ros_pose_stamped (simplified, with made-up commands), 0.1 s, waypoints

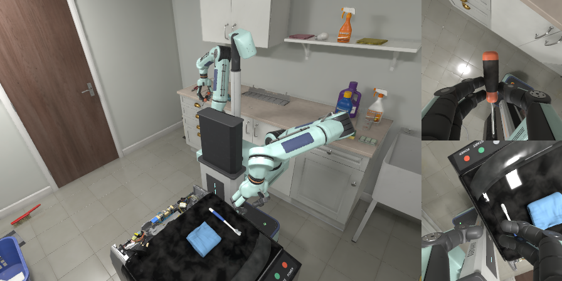R -388 -348 1091, 0 15 -99, -87 49 8, 31, tips 0 -28 159, 15 26 160, -15 25 160. L 302 577 1123, 1 0 -100, 56 -83 0, 20, tips 0 21 176, 15 -22 177, -15 -20 178. Camera -961 -733 1869, 59 60 -54, 69 -73 -6
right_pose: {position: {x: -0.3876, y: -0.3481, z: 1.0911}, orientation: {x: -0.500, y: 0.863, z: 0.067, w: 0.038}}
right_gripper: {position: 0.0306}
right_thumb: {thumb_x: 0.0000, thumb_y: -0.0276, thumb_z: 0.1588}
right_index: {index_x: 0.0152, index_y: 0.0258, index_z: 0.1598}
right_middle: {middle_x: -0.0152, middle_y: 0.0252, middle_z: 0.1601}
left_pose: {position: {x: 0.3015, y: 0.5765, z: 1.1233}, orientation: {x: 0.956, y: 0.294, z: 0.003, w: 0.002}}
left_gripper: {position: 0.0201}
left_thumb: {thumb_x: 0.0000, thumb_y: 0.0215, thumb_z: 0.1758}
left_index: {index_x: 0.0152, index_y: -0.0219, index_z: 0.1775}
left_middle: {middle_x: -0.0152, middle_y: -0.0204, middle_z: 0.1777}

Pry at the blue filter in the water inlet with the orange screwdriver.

right_pose: {position: {x: -0.3875, y: -0.3481, z: 1.0911}, orientation: {x: -0.496, y: 0.865, z: 0.067, w: 0.039}}
right_gripper: {position: 0.0301}
right_thumb: {thumb_x: 0.0000, thumb_y: -0.0273, thumb_z: 0.1586}
right_index: {index_x: 0.0152, index_y: 0.0259, index_z: 0.1597}
right_middle: {middle_x: -0.0152, middle_y: 0.0243, middle_z: 0.1593}
left_pose: {position: {x: 0.2167, y: 0.5740, z: 1.1448}, orientation: {x: 0.948, y: 0.317, z: 0.009, w: -0.011}}
left_gripper: {position: 0.0057}
left_thumb: {thumb_x: 0.0000, thumb_y: 0.0071, thumb_z: 0.1704}
left_index: {index_x: 0.0152, index_y: -0.0091, index_z: 0.1735}
left_middle: {middle_x: -0.0152, middle_y: -0.0093, middle_z: 0.1743}
